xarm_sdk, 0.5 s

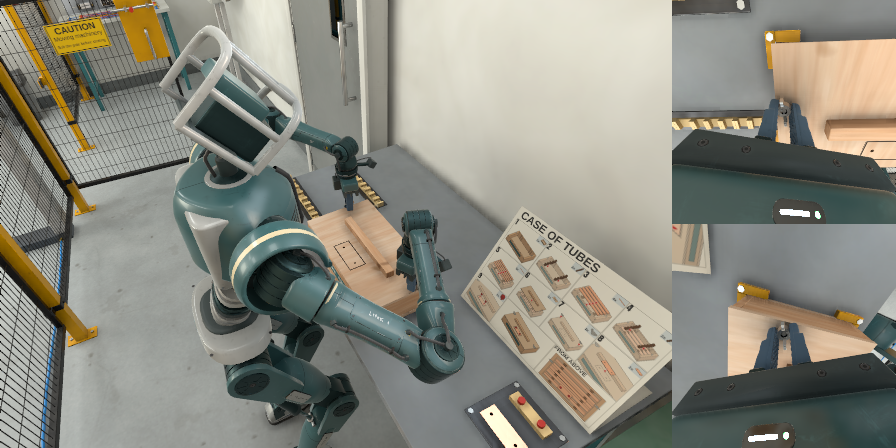R 384 -164 108, 0 0 -100, -88 -47 0, 17. L 386 217 107, 0 1 -100, -26 -97 -1, 17. Base. Camera -36 -741 941, 27 70 -66, 90 -42 -8
right.set_servo_cartesian([384.0, -164.4, 108.4, -179.8, 0.1, -61.9])
right.set_gripper_position(129)
left.set_servo_cartesian([386.1, 217.5, 106.7, -179.2, 0.3, -15.1])
left.set_gripper_position(128)
base.move(0.0, 0.0, 0.0)

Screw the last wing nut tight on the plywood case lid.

right.set_servo_cartesian([384.9, -164.2, 109.1, -179.9, 0.3, -35.3])
right.set_gripper_position(354)
left.set_servo_cartesian([386.3, 216.4, 107.5, -179.4, 0.5, 11.4])
left.set_gripper_position(352)
